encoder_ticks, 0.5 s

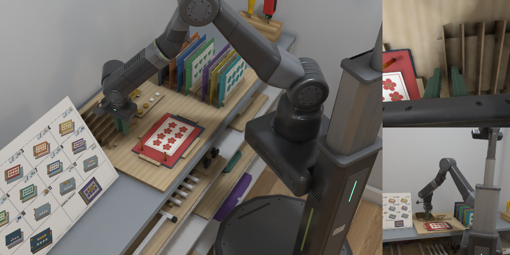R joints -66 55 76 0 50 -54, 352 486 847, 0 0 -100, 87 49 0, 17. Torso joints 474. Base. Camera -764 841 1961, 63 -35 -69, -49 -87 -1
1302,2669,2912,2049,2613,1433,17,474,0,0,2048

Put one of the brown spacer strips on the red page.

1302,2673,2911,2049,2611,1433,0,474,0,0,2048
